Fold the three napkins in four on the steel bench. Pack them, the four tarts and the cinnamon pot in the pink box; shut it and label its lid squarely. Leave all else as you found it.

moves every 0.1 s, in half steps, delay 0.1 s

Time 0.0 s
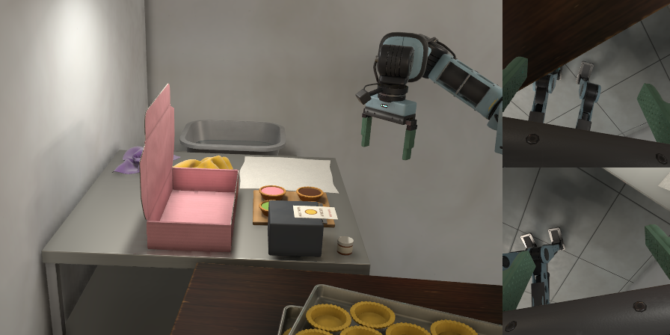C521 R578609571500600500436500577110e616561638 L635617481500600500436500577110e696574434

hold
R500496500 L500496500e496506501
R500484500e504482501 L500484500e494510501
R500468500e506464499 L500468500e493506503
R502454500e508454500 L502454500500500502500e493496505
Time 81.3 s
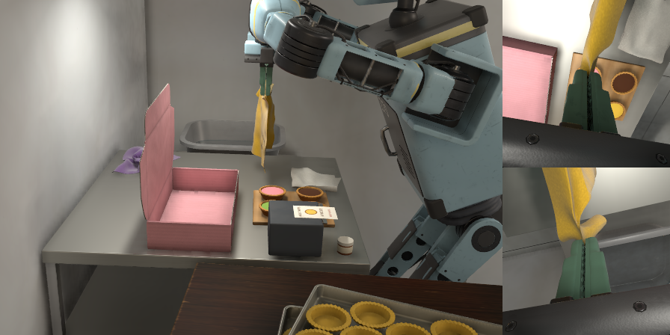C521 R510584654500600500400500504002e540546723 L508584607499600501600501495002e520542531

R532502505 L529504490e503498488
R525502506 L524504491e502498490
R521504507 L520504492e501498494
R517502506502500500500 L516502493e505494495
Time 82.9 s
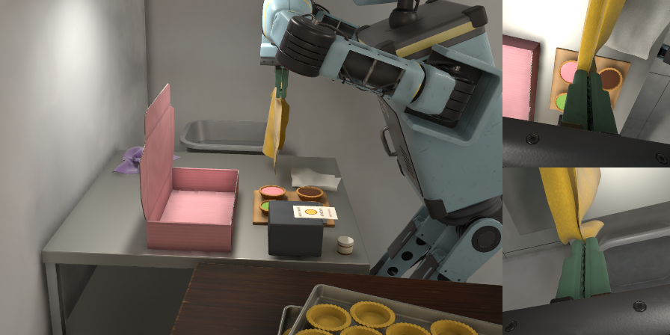C521 R519585654499600499400499504002e543545726 L517585606500600501600500495002e521540529

hold
hold
hold
hold
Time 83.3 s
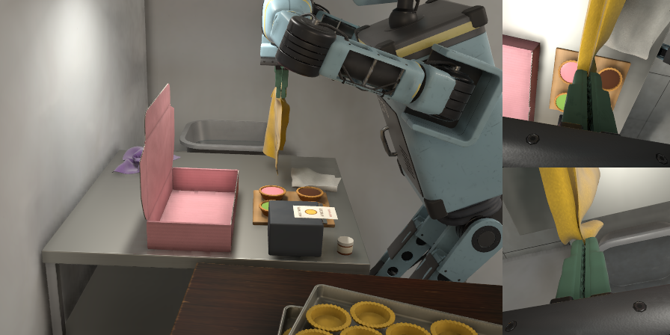C521 R519585654499600499400499504002e543545726 L517585606500600501600500495002e521540529

hold
hold
hold
hold
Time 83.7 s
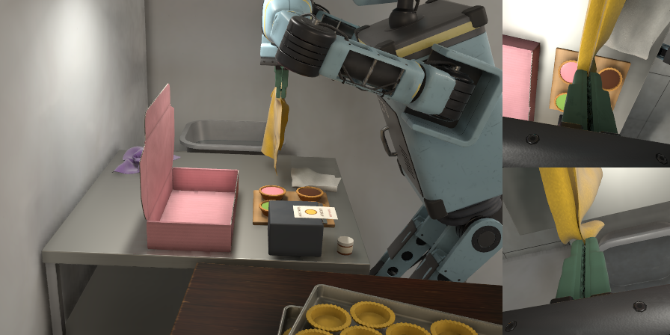C521 R519585654499600499400499504002e543545726 L517585606500600501600500495002e521540529

hold
hold
hold
hold
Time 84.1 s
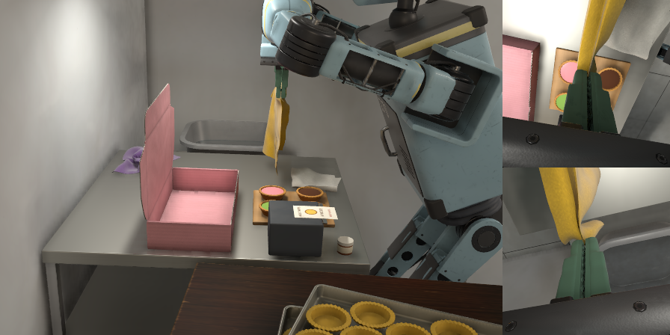C521 R519585654499600499400499504002e543545726 L517585606500600501600500495002e521540529

hold
R505506505 L505506495
R511514505 L511512496
R514520503 L513518499
R512524501 L511520498
